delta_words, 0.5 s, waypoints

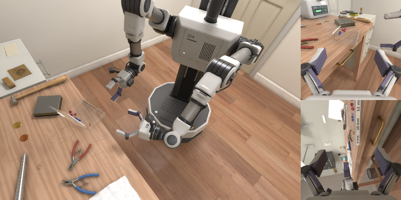R -127 646 534, -53 18 -83, 10 98 15, 96. L -55 641 392, -93 7 35, 35 0 94, 96. Camera 694, 8 78 62, 100 -10 0

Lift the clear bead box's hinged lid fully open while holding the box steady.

R right 0 L left 1 down 1 near 2
